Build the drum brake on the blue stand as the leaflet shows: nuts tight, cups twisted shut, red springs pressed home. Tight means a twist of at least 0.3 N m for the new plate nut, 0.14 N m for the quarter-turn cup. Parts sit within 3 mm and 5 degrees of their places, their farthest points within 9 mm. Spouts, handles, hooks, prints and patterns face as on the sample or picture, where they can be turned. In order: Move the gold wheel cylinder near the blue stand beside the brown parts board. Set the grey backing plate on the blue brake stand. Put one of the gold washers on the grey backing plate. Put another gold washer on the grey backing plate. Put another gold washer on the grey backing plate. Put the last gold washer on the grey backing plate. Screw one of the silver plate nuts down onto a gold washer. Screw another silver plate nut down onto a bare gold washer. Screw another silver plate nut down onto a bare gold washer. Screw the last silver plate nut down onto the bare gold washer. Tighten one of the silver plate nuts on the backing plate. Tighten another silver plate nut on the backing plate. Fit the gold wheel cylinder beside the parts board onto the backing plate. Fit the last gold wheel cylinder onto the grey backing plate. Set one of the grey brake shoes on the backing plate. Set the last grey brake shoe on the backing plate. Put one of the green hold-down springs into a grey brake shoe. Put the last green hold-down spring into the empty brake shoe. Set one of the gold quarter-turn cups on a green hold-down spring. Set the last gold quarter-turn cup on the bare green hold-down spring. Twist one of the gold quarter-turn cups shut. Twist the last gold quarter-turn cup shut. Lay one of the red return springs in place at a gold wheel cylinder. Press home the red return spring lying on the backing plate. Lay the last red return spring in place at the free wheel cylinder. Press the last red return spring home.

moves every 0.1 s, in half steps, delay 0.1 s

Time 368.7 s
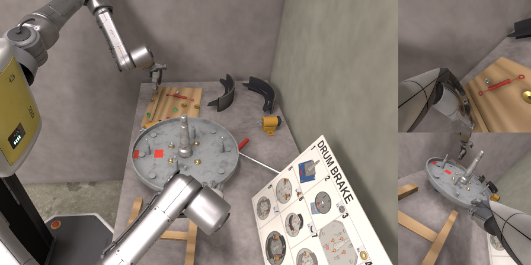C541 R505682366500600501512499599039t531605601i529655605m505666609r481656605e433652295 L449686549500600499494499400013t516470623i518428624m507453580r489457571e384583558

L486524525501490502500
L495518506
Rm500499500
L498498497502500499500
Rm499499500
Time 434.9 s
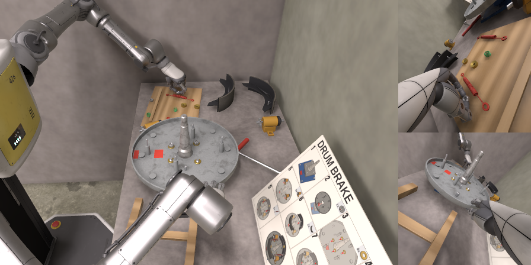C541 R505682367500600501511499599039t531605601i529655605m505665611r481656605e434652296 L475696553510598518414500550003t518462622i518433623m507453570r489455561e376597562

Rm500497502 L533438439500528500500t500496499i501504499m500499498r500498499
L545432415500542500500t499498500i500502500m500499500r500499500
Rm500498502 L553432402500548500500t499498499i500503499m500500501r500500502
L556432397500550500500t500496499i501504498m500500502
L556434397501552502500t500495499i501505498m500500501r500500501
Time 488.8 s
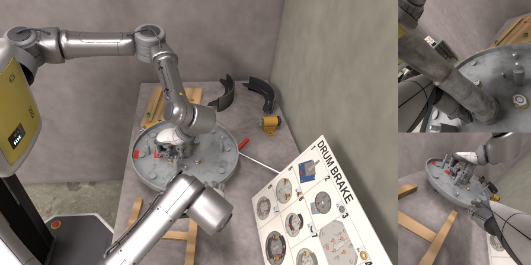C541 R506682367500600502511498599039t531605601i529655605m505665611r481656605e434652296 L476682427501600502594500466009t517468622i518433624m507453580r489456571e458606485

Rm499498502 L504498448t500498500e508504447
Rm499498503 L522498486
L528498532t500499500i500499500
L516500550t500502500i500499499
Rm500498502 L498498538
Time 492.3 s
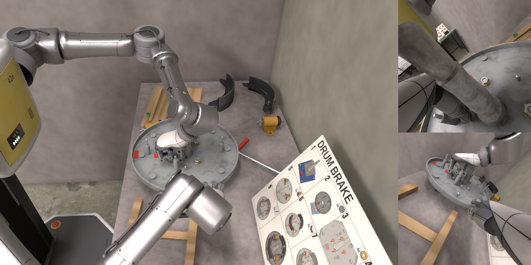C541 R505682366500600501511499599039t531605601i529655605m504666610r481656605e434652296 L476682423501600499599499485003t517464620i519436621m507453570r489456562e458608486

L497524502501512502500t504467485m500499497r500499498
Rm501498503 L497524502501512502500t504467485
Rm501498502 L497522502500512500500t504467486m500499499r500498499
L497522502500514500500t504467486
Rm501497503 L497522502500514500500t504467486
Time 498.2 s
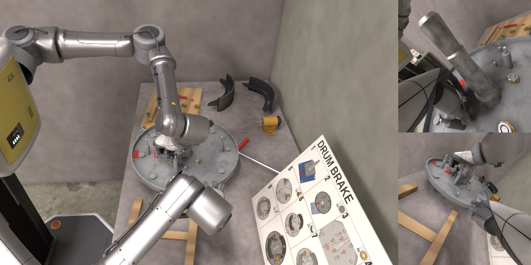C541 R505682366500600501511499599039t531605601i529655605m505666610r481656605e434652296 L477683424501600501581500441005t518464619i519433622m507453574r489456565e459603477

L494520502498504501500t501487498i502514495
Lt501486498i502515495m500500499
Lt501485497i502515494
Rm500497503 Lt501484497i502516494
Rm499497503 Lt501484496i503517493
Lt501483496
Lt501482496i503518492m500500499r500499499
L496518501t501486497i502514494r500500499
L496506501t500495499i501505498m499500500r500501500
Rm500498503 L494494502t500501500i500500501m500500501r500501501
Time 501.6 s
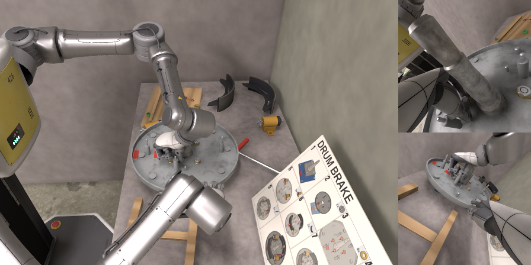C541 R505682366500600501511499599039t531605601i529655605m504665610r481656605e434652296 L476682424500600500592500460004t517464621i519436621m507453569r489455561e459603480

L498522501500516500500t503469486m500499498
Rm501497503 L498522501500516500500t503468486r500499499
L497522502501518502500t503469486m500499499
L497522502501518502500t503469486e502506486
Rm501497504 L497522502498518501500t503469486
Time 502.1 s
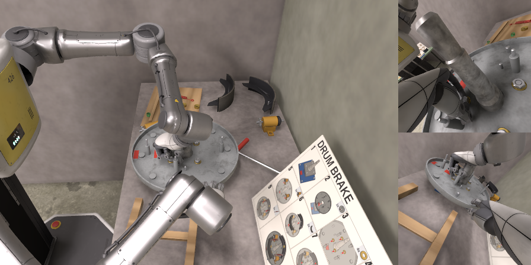C541 R505682366500600501511499599039t531605601i529655605m505666610r481656605e434652296 L476682424500600501587500450005t517464620i519436621m507451568r489454560e459603478

L497520502498518501500t503469486
L497520502498520501500t503469486
L496520501500520500500t503469486
L496520501501518502500t503469486
L496520501500514503500t503469486
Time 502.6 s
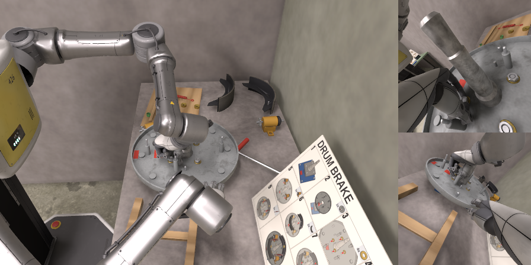C541 R505682366500600501511499599039t531605601i529655605m505666610r481656605e434652296 L476682424501600500579500439005t517464620i519435621m507451567r489454560e459602477

Lt503469486
Lt503469486
Rm500497503 Lt503469486
Lt503469486
Lt503469486
L496518501t503476491i505523488
L496508501t501492498i502509497
L496496501t500501500i500500501
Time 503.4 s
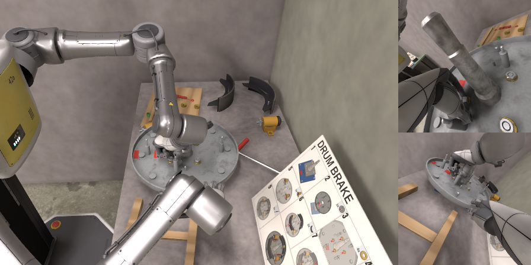C541 R505682366500600501511499599039t531605601i529655605m505666610r481656605e434652296 L476682424500600500578500437005t517464621i519436621m507451567r489454560e459602477

L496494501i500499500
L498494501
hold
hold
L496496501t500501500
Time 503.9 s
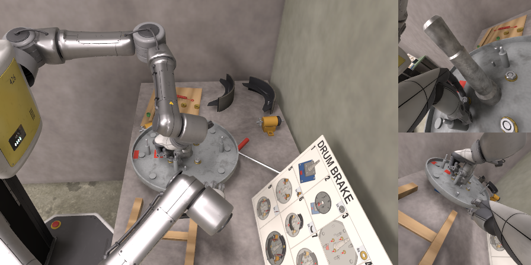C541 R505682366500600501511499599039t531605601i529655605m505666610r481656605e434652296 L476682424500600500577500436007t517465621i519433622m507451567r489454560e459602477

hold
hold
Li500501499
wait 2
L498478501i500501500e500468490
Rm499497503 L496454501e499444491
L489430505499494498500e494436509
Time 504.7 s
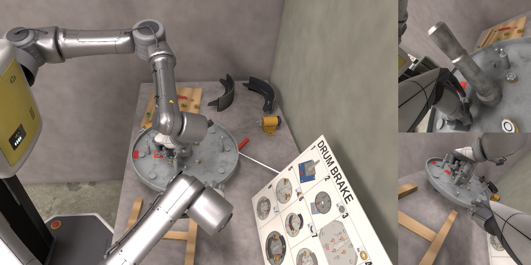C541 R506682366500600501511499599039t531605601i529655605m505665610r481656605e434652296 L476677424500600500577500436007t517466620i519435621m507451567r489454560e459595476

Rm499497503 L476424515498484501500i500499500e491448529
Rm499497504 L456432532497466502500i500498501m500500501r500501501e485454561
L442454547495448504500t500501501i500497502m500501506r500502505e477466588
L454476549494438502500t499502501i499497502m500502508r500503507e475486595
L479486542494434502500i499497501m500502508r500502507e474506590
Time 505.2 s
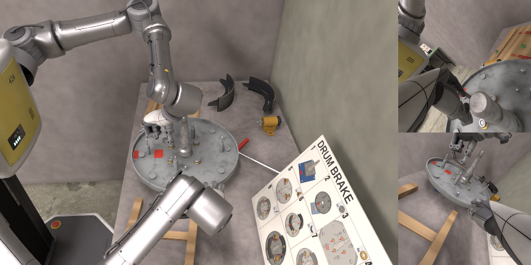C541 R505682366500600501511499599039t531605601i529655605m504666610r481656605e434652296 L466663431500600497594498465008t517467621i519432623m507452573r489456565e454584493

L502492533492432503500m500500506r500500506e476514576
Rm500497503 L518496529491432501500t500501501m499500504e473510572
L526496526490434500500r500500502e475506560
L526498526493434500500e470504561
L525508524493436500500m500500501e469510560
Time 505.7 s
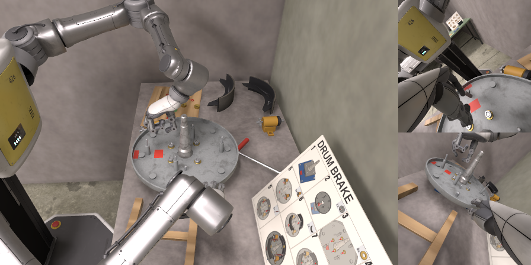C541 R505682366500600501511499599039t531605601i529655605m505665610r481656605e434652296 L471662438504600491597499524011t517469622i518430623m506453579r489457571e447585511

L522522524492438499500e473514552
L517540520493452497500
L512552513496468498500
L505554506497484500500
Rm500497503 L501544502
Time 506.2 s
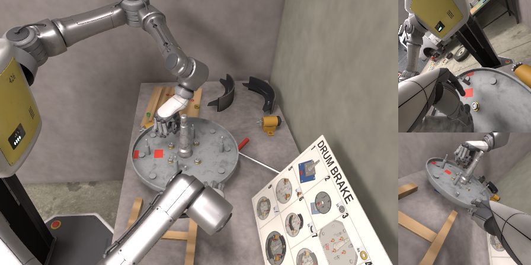C541 R505682367500600501511499599039t531605601i529655605m504665610r481656605e434652296 L475672442508599489582500558011t516469622i518430623m507453580r489457571e442591520

L497524500
hold
hold
Rm500497504
hold
hold
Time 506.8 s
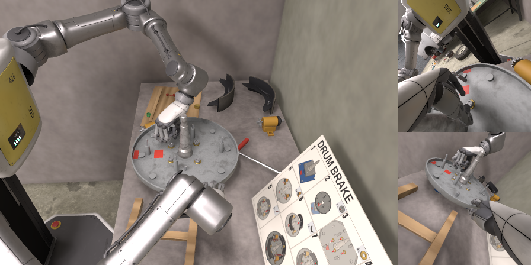C541 R505682366500600501511499599039t531605601i529655605m505666610r481656605e434652296 L475676442508599489582500558011t516469622i518430623m507453580r489457571e443593521

hold
hold
Rm500497503
L499500498
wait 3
L497508500e504504495
L497520500e507506490
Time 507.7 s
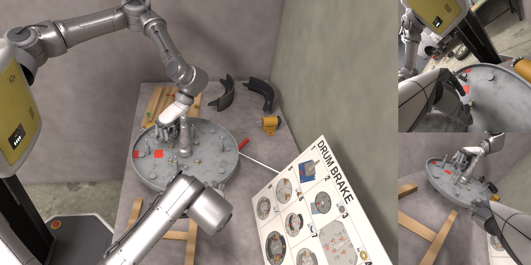C541 R505682366500600501511499599039t531605601i529655605m505666610r481656605e434652296 L475676441508599489582500558011t516469622i518430623m507453580r489457571e443593520

L499526498e509514489
L499524498500498500500t500498500i500501501
L498516501t500499500i500501500
L498506501t501493498i501507498m500500499r500500499
Lt500498500i500502500m500499500r500500501
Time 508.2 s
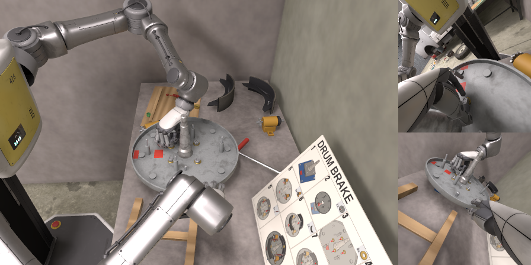C541 R505682366500600501511499599039t531605601i529655605m505666610r481656605e434652296 L475681441508599489581500558007t517466622i518432623m507454580r489457571e444595519

Rm499497503 Lt500496500i500504500r500500501
L497500500t500501501i500503501
Lt500501500i501505500m500500501
Rm500497504 Lt501494498i501505498r500500499
Lt502480493i503516491m500500498r500500497
Rm500497504 Lt504468485i506526482m500500496
Lt504466483i506529480r500500497
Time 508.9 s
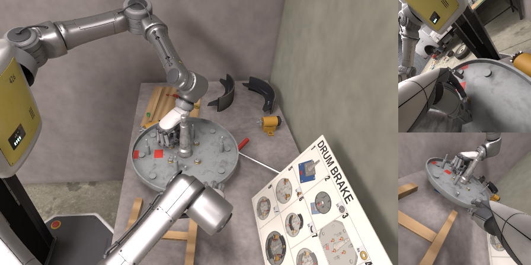C541 R505682366500600501511499599039t531605601i529655605m505666610r481656605e434652296 L475682441508599489581500558003t517464622i519436623m507453578r489457569e444595519

Lt504466482i507529479m500500497r500500497
Rm499498503 L498500501t504466482m500500497r500500497
L496512501t504466482m500500497r500500497
Rm499497504 L496524501500502500500t504466482m500500497r500499497
Rm500494506 L497526502500508500500t504466483m500500497r500499497
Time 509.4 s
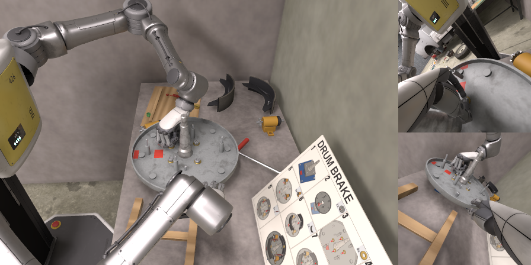C541 R505682366500600501511499599039t531605601i529655605m504666611r481656605e434652296 L475682441508599488581500558003t517464621i519436622m507453573r489456564e444596519

Rm500497502 L498524501500514500500t504466483m500500497r500499497
Rm501495505 L497524502501516502500t504466484i507530481m500500497
Rm501498501 L497524502501518502500t504466484m500499497r500499498
Rm501498502 L496522501500518500500t504467484
L496522501500518500500t504467484m500499499r500498499
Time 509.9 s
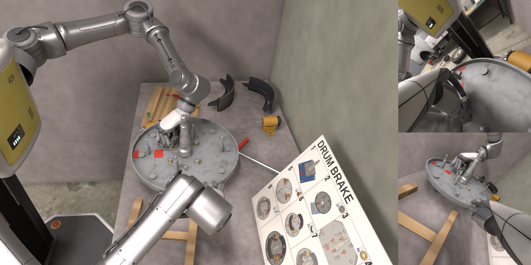C541 R505682366500600501511499599039t531605601i529655605m504666610r481656605e434652296 L475682441506599487588500548004t517464621i519435621m507452568r489455561e445598517

Rm501497504 L497522502500518500500t504466484e514510478
Rm501497504 L497522502500520500500t504466485e515512477
Rm501497503 L496522501502520499500t504467485
L497522500500520500500t504467484
L497522500500520500500t504467484
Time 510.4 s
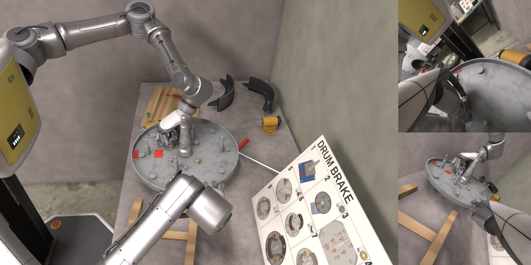C541 R505682367500600501511499599039t531605601i529655605m505666610r481656605e434652296 L475682441505599487594500533004t517464621i519435621m507452568r489453560e447598513

Rm500497504 L497522500500520500500t504466484
L497522500500520500500t504466485
L497522500500520500500t504466485
L497522500500520500500t504467484
L496522501500518500500t504467484
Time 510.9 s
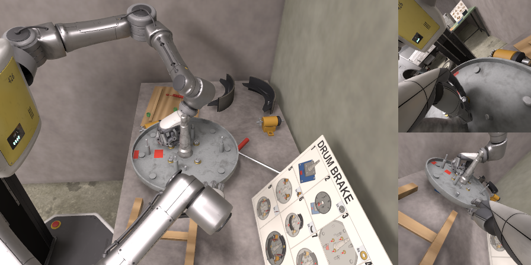C541 R505682367500600501511499599039t531605601i529655605m504666610r481656605e434652296 L476682441503599486598500521004t518463621i519435621m507452568r489453560e449599511

Rm501497503 L497522500503514500500t504467484
L496522498t504467484
Lt504467484
Lt504467484
Lt504467484
Lt504467484
L496520498t503474489i505524487
Rm501498503 L496508498t501491497i502509497
L496498498t500501500i500500501
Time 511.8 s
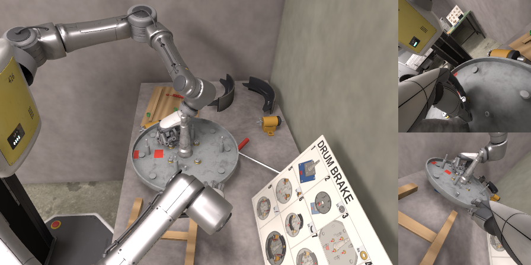C541 R505682367500600501512499599039t531605601i529655605m505666610r481656605e434652296 L475682441503599485599500517004t517464621i519435622m507452568r489453560e449599510

L496494498i500499500
Rm500498502 Lt500501500
Lt500501500i500500499
Rm499498502
Rm499497503
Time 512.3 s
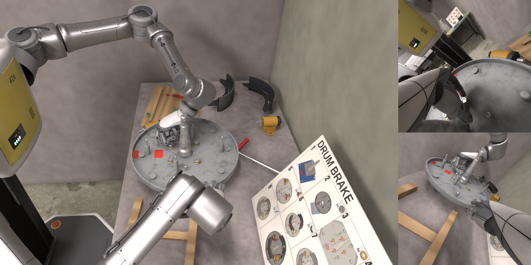C541 R505682366500600501511499599039t531605601i529655605m505666610r481656605e434652296 L475681441502599485599500516007t517466621i519433622m507452568r489453560e449599510

L498496497
hold
hold
hold
L500480500e505484489
L504458505502500499500e497470500
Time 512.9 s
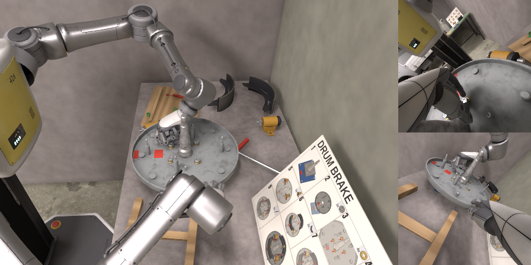C541 R505682367500600501511499599039t531605601i529655605m505666610r481656605e434652296 L475679442502599485599500516007t517466621i519433622m507452568r489453560e449598510

L514438522499492498500t500501500i500499500m500501502r500501502e487468519
L525430541494484499500i500498501m500501506r500502505e479468532
Rm500497504 L544426557489476498500t499502501m500502508r500501506
L559426551483470497500i499498502m500501508r500501506
L572434514483466497500m500500506r500501505
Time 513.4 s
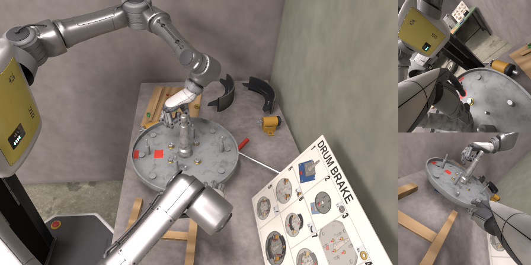C541 R505682366500600501511499599039t531605601i529655605m505666610r481656605e434652296 L484663451507597479595500531009t517467622i518431623m507454576r489455567e443589519

L574454476485466496500t500501500r500502504e512496479
Rm500498503 L557498463489476495500t500501500
Rm500498502 L534540473493486497500m500499501
Rm500498502 L513570488496494498500r500500501
Rm500497504 L503578498
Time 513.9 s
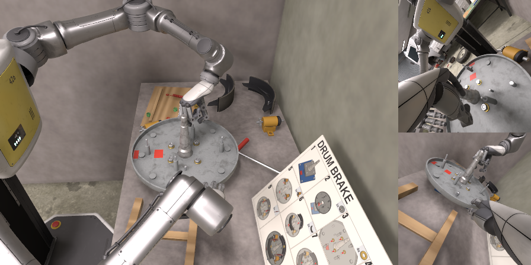C541 R505682366500600502511498599039t531605601i529655605m505665611r481656605e434652296 L497667445513595472588502548011t517469622i518430624m507453580r489457571e446594515

Rm499498502 L498566501e507534490
Rm499499501 L497548500
Rm500498501 L497522500
Rm500499500 L496508501
Rm500497501
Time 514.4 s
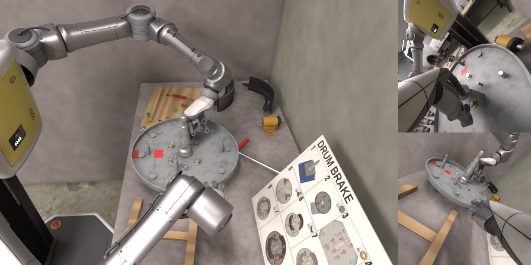C541 R505683366500600501511499599039t531605601i529655605m505666609r481656605e434652296 L497675445513595472588502548011t517469622i518430624m507453580r489457571e447599514

Rm500497503
Rm500498502
Rm500499501
Rm500498502
Rm500499502
L498500501
L500510500500498500500
Rm499496505 L499520498
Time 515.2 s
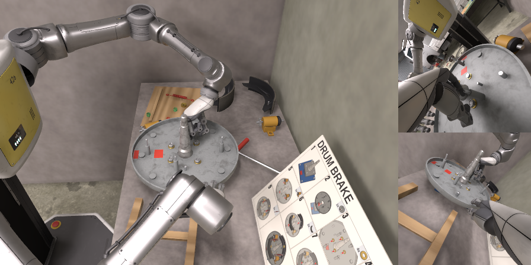C541 R505682366500600501511499599040t531605601i529655605m505666609r481656605e434652296 L497676445514595472587502549011t517469622i518430624m507453580r489457571e447600514

L499526498500496500500
L500524500t500499500i500502500
Rm500496505 L498516501t500498500i500503499
Lt501491498i502510496m500500498r500499498
L497500500t500498500i500503500m500500501r500499500
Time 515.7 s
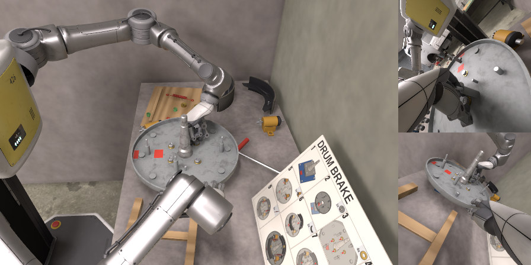C541 R505682367500600501511499599039t531605601i529655605m505666610r481656605e434652296 L498681445514595472587502550008t517467622i518432623m507453580r489457571e447603514

Lt501497501i500499501m500500501r500500501
Rm500497503 Lt501490497i502510496m499500500r500501500
Lt503477490i505523487m500500496r500500497
Lt504468483i507530479
Lt504469484m500500497r500500497
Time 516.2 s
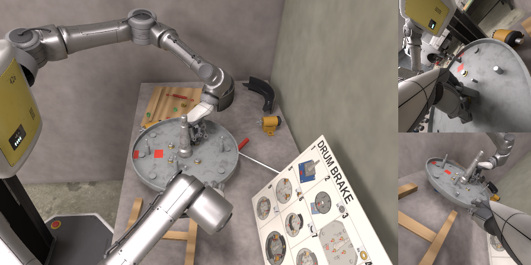C541 R505682367500600501511499599039t531605601i529655605m505666610r481656605e434652296 L498681445514595472586502550003t517463622i519436623m507453577r489456569e447603514

Lt504467483i507530480m500500497r500500497
L497502500t504467483m500500497r500500497
L497512500t504467483m500500497r500500497
L497524500t504467483m500500497r500499497
L497526500500506500500t504467483m500500497r500499497
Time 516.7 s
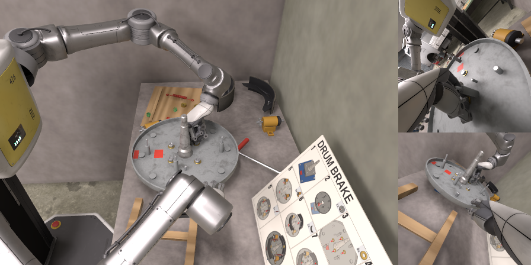C541 R505682366500600501511499599039t531605601i529655605m504665610r481656605e434652296 L498682445515595472586501550003t517463621i519435622m507453571r489456563e447604514

L498526501501514502500t504467484m500500497r500499497
L498526501501518502500t504467484m500499497r500499498e514518472
L498524501501518502500t504467484e513514473
L498524501501518502500t504467484r500498499e511516475
L498524501501518502500t504467485e511520475
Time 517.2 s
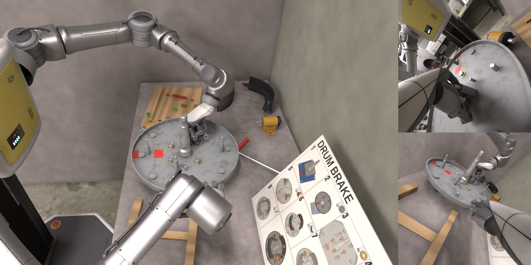C541 R505682366500600501511499599039t531605601i529655605m504666610r481656605e434652296 L498682445511595471592502539004t517463621i519435622m507452568r489454561e449604510

L497524500500518500500t504467485e513520473
Rm501497503 L499524498500520500500t504467485
L499524498500520500500t504467484
L499524498501520502500t504467484
L499522498501518502500t504467484
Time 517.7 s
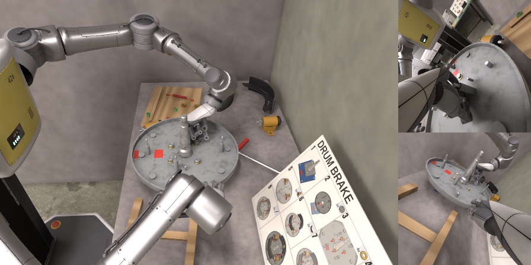C541 R505682367500600501511499599039t531605601i529655605m504665610r481656605e434652296 L498682445506595469597502526004t518463621i519434622m507452568r489453560e451606506

L498522497500518500500t504467484i507531480
L498522497502520499500t504468485
Rm501497504 L496522495502520499500t504468485
L496522495502520499500t504468485
L496522495500518500500t504468485
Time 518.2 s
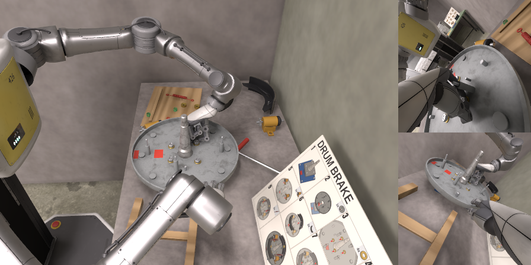C541 R505682367500600501511499599039t531605601i529655605m505666610r481656605e434652296 L498682446502595469599502511004t518463620i518433623m507452568r489453560e453607502

L496522495500514500500t503468485
Lt503468485
Lt503469485
Lt503469485
Rm500497503 Lt503469485
Lt503469485
L494520495t502476490i505526486
L494508495t501492498i502510497e505500489
